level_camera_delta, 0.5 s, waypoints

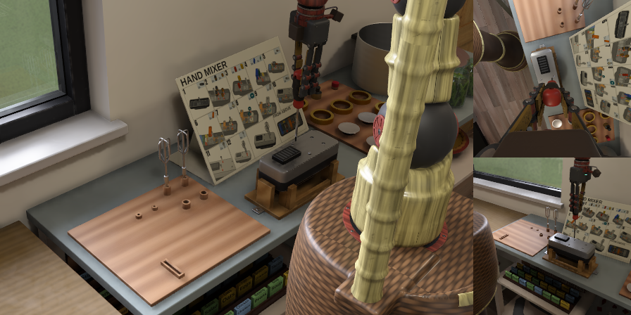R 195 733 1457, 0 100 0, -55 0 83, 30. Base. Camera 1038, 2 55 84, 100 -5 0

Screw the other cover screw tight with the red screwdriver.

R495501505500426500471 B500500500
